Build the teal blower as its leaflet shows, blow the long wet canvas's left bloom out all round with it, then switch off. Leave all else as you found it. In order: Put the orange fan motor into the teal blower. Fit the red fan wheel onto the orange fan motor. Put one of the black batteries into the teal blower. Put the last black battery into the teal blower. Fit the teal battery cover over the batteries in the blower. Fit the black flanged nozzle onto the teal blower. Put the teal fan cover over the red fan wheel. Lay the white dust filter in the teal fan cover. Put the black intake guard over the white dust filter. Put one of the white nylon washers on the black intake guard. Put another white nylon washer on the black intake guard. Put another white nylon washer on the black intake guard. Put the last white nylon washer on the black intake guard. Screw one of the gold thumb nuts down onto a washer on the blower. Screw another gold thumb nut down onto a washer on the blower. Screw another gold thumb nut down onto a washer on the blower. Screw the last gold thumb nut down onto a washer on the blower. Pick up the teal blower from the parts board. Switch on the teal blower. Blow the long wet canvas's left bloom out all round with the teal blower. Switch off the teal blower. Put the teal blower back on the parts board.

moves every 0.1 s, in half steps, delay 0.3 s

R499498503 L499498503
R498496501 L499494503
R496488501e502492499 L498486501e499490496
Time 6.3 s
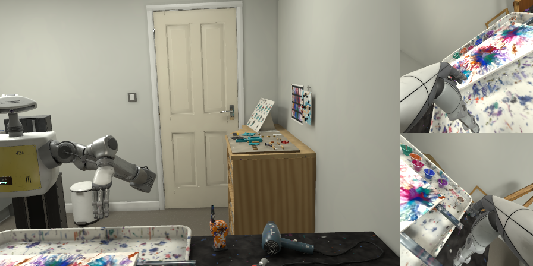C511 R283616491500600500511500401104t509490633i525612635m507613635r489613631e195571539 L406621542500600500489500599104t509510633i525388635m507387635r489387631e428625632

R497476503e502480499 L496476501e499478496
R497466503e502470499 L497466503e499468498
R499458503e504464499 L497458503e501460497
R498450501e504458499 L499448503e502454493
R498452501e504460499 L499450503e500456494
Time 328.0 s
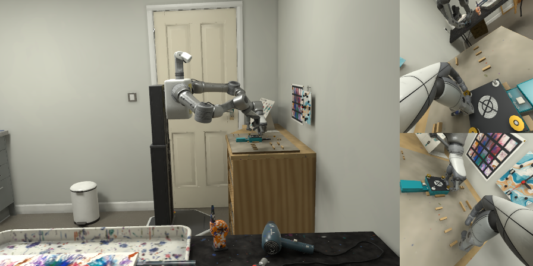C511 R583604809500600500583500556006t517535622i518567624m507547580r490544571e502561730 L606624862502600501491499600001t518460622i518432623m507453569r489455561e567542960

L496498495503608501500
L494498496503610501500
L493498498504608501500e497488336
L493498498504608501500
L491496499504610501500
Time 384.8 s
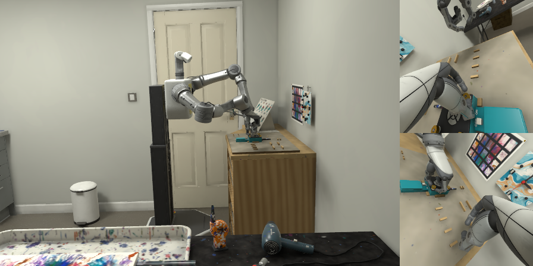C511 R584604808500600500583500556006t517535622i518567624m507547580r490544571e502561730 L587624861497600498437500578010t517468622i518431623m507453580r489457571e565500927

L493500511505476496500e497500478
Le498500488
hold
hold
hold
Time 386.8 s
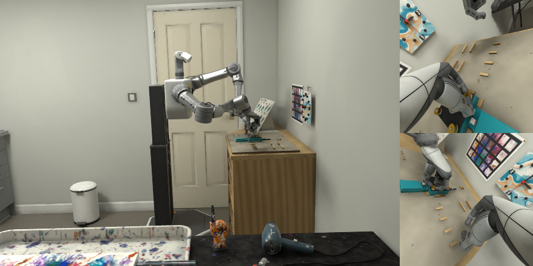C511 R584604809500600500583500556006t517535622i518567624m507547580r490544571e503561730 L588624862500600500438500578003t518463622i518435624m507452574r489457566e567507940

L501500504499608503500t500493498m500500497r500499497
L501500502499608503500
L500500500499608503500t500493498m500499497r500499498
L500498500501608502500
L499498498501608502500
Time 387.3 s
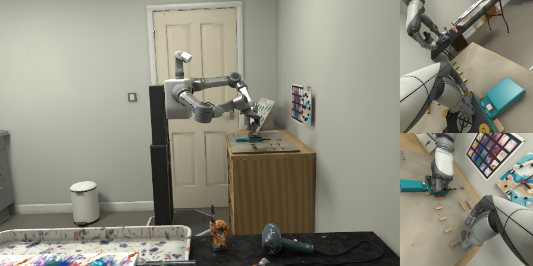C511 R583604809500600500583500556006t517535622i518567624m507547580r490544571e502561730 L588624862501600501524499597002t518462622i518435624m507452570r489455562e569524952

L497500499501608502500t500495498r500499499
L496498499502608499500
L496498499502608499500
L496498499502608499500
L496498499502608499500
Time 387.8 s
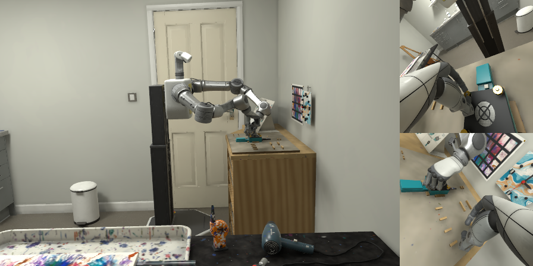C511 R584604809500600500583500556006t517535622i518567624m507547580r490544571e502561730 L589624862500600499595500530003t518462622i518434624m507451568r489454560e571536931

L496498501504610499500
L494498502504610499500
L494498502501608497500e481454443
L496498501501608497500t500494498i502509496
L495498504502608499500e488454477
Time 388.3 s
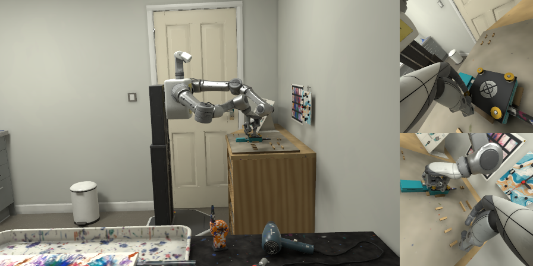C511 R584604809500600500583500556006t517535622i518567624m507547580r490544571e503561730 L588624861499600499575500434003t518462622i518434624m507451568r489454560e567536907

L497498503502608499500t500494498
L497498503501608497500t500493498i501508497
L497498503501608497500t500493498
L497498503500608500500e500454523
L498498505500608500500e510470549
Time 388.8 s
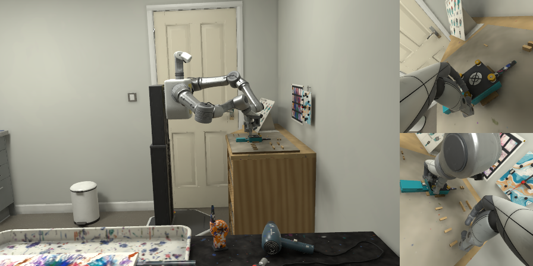C511 R584604809500600500583500556006t517535622i518567624m507547580r490544571e503561730 L587625862500600500484500401003t518463622i519435623m507451568r489454560e564522899

L498498505500608500500t500494498e514476559
L499498504500606500500t500493498
L499498504499606498500t500493498
L499498504497606499500t500493498
L499498504498606501500
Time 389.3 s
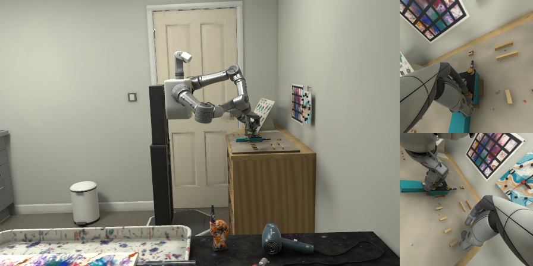C511 R584604809500600500583500556006t517535622i518567624m507547580r490544571e503561730 L587624862499600501407500463003t518463622i518435624m507451568r489454560e564509907

L499498504498586501500t500493498
L499498504498544501500t500494498
Lt500494498
Lt500494498
Lt500494498
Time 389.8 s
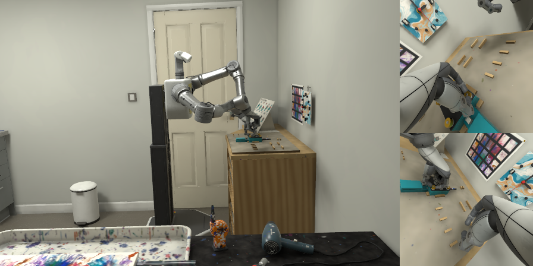C511 R584604809500600500583500556006t517535622i518567624m507547580r490544571e503561730 L588624863500600500413500549003t518462622i518435624m507451568r489454560e565501922

Lt500494499i502509496
Lt500494499
L499500503t500494498
Lt500494498
L499500503t500494498
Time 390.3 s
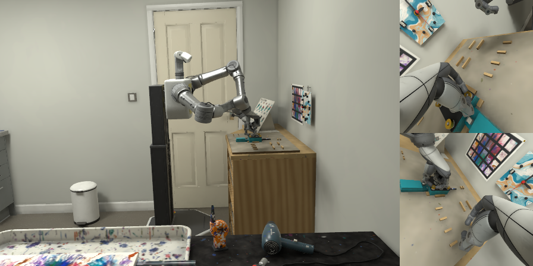C511 R584604809500600500583500556006t517535622i518567624m507547580r490544571e503561730 L588624863500600500414500550003t518462622i519435624m507451568r489454560e565501924

Lt500494498
Lt500494498
Lt500495499i501507497
Lt500498500i500503499
Lt500501500i500499500
hold
Lt500501500i500499500
Lt500501500i500499500
Lt500502500i500497500
Lt499505500i499495500m500501503r500501503
Li499496500m500501507r500502506
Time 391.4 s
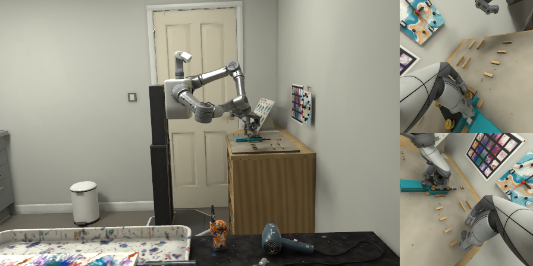C511 R584604809500600500583500556006t517535622i518567624m507547580r490544571e503561730 L588624863500600500414500550006t517464622i519433624m507451568r489454560e565501924

Lm500502508r500503507
L499496503t500501500i500500499m500501508r500502507
L499488503r500501505
L499476503m499499503r500500504
L496468501m499499502
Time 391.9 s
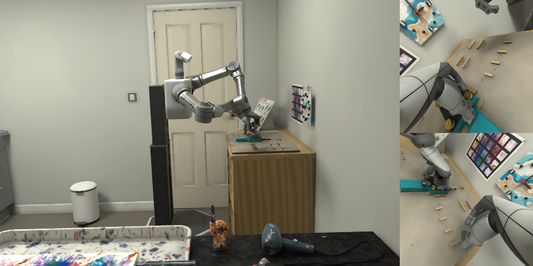C511 R584604809500600500583500556006t517535622i518567624m507547580r490544571e503561730 L588625863500600500414500550012t516469622i518429624m507453574r489456565e565502924

L496466501e486468490
L499468503m500500501
L499472503
L499484503
L497494503
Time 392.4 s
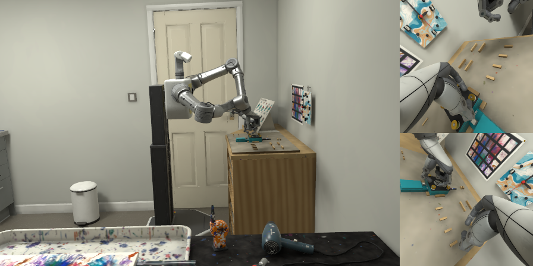C511 R584604809500600500583500556006t517535622i518567624m507547580r490544571e502561730 L588618863500600500414500550012t516469622i518429623m506453580r489457571e563495923

hold
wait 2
Rt499497503i499504504m500500504r500499501
Rt497486510i500518511m499503520r499498512
Rt494470512i502533512m498525544r498506536
Rt493461507i507538506m498551549r497543557
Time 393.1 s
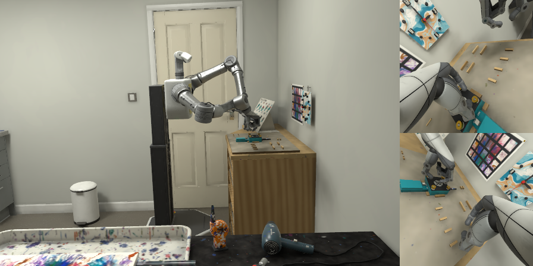C511 R584604809500600500583500556006t517535622i518567624m507547580r490544571e503561730 L588615863500600500414500550012t516469622i518429623m507453580r489457571e561492923

Ri503525500m499560533r497562547
Ri505512498m502535512r501561522
Rt499493499i502503499m502521501r503533502
Rr502514498
Rr501505499
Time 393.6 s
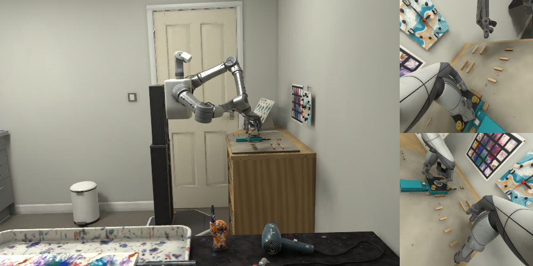C511 R584604809500600500583500556095t509494634i522610635m504600636r486590633e503561730 L588615863500600500414500550012t516469622i518429623m507453580r489457571e561492923

hold
Le492490475
Le486482458
R497498503 L497494503500496500500
R499500509500498500500 L498486507500486500500
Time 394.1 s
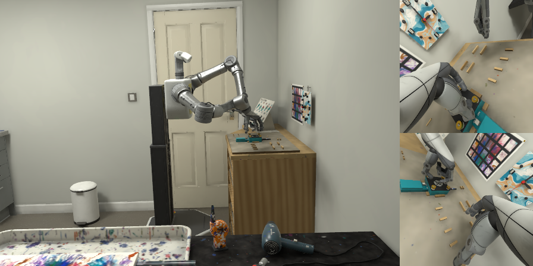C511 R584604809500600500583500556104t509490633i524609636m506613635r489613632e503561730 L588615863500600500414500550012t516469622i518429623m507453580r489457571e561492923

R501500515500496500500 L499482515500470500500
R503500520500494500500 L498486524500446500500
R501500523500490500500 L496492533500424500500
R501502523500490500500 L496496537502408499500e497510465
R502502525500490500500 L496496539502402499500e498514463
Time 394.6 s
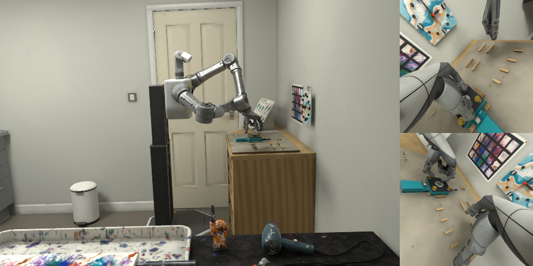C511 R584604811500600500581500558104t509490633i524609636m506613635r489613632e504562731 L588612866500600499404500528012t516469622i518429623m507453580r489457571e558487917

R502502531500488500500 L497494541502400499500e504520475
R503502535499486498500 L498494543502398499500e511528488
R505504539500484500500 L496496544501398502500e516534497
R506504542500482500500 L496496544501400502500
R506504542500482500500 L498494543501400502500
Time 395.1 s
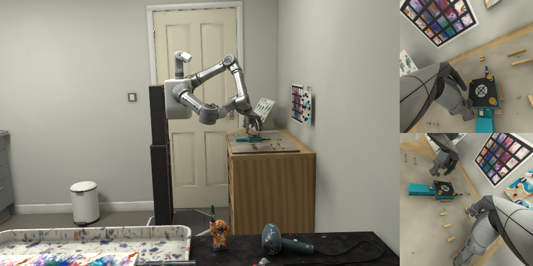C511 R585605817500600500575500566104t509490633i524609636m506613635r489613632e509564733 L588611875501600499414500450012t516469622i518429623m507453580r489457571e558489911

R504506543500482500500 L497494541500400500500
R505504545500482500500 L497496541500400500500
R505504545500482500500 L498496543501400502500
R505504545500480500500 L498494543501398502500e526554563
R507504544499480498500 L498494543500398500500
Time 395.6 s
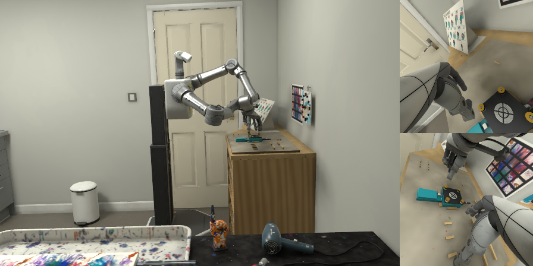C511 R587607828500600500563500578104t509490633i524609636m506613635r489613632e517566739 L587610886501600500491500400012t516469622i518429623m507453580r489457571e562497915

R505504545502482499500 L498496545498400501500
R505504545502482499500 L498496543498400501500
R505506545500480500500 L496494544500400500500e501516578
R505504545500480500500 L496494544500400500500e494504580
R505504545500482500500 L498496543498398501500e488506595
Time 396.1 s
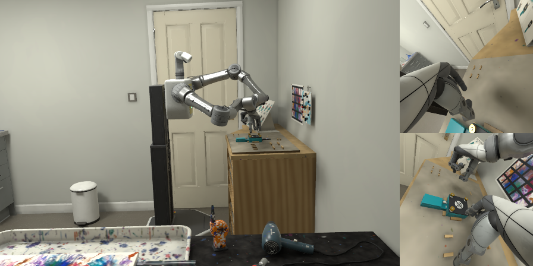C511 R589609840500600500548500588104t509490633i524609636m506613635r489613632e526568746 L587608897500600500576500435012t516469622i518429623m507453580r489457571e567508932

R505504545500482500500 L498496545498400501500e480506604
R505504545499482498500 L498494545497400499500e471498607
R506504542499482498500 L498494543497398499500
R504504543500482500500 L497494541497398499500
R503504541502482499500 L495494542497400499500
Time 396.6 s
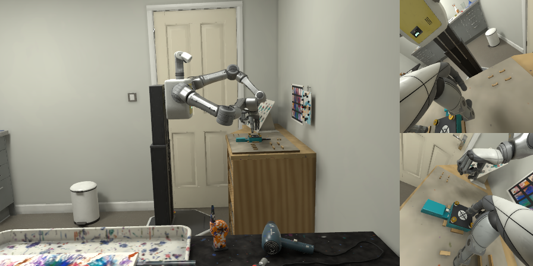C511 R591611852500600500531500595104t509490633i524609636m506613635r489613632e535570755 L587607908500600501597500523012t516469622i518429623m507453580r489457571e565508956

R505504539502482499500 L496494544499400498500
R506504536500484500500 L498494543499398498500e436484585
R505504532500486500500 L499494540497398499500e433482576
R503502527500488500500 L496494539497400499500
R501502523500488500500 L496492539499400498500
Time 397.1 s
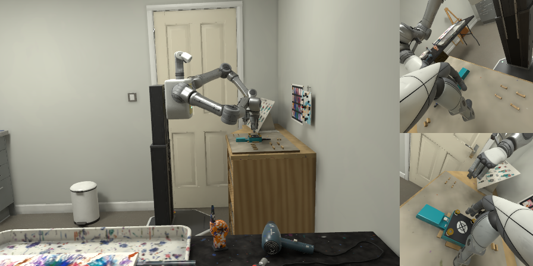C511 R593612864500600500514500599104t509490633i524609636m506613635r489613632e542570765 L587606919500600501537499593012t516469622i518429623m507453580r489457571e551505985

R500504519500490500500 L496492539501402497500
R500506513501494497500 L497492535501410497500
R502506506 L499494528499424498500e474490517
R500508500500498500500 L498494520501442497500e481504519
R497508499 L495498516504462499500e488510515
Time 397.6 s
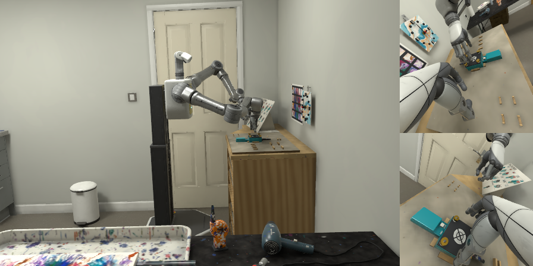C511 R595614871500600500503500600104t509490633i524609636m506613635r489613632e548570773 L587604931499600500441500581012t516469622i518429623m507453580r489457571e531497999

hold
R497500499 L498498501501496497500
hold
hold
hold
